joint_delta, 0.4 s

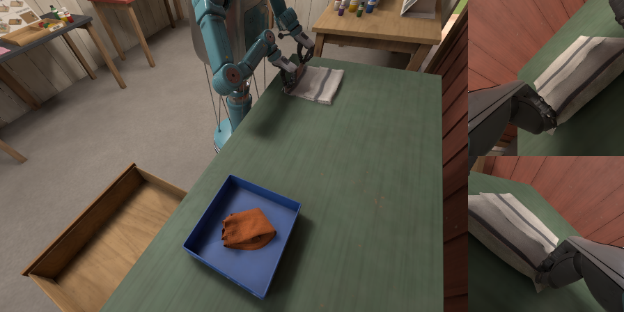R joints 46 39 -82 137 3 -98 84, 362 -114 838, 6 0 -100, 100 0 6, 1, tips 15 35 125, 22 50 126, 5 50 125. L joints 16 29 -52 137 -9 -96 55, 358 116 838, 6 0 -100, -100 1 -6, 0, tips 15 -33 125, 23 -48 125, 4 -48 125. Torso joints 297. Base. Camera 657 -988 1437, -39 50 -77, 85 51 -10

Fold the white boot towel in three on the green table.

R566482607480695465445499t502522492i497487494m500496498 L598437581478644375438500t502479493i497510496m501506497 B500500500
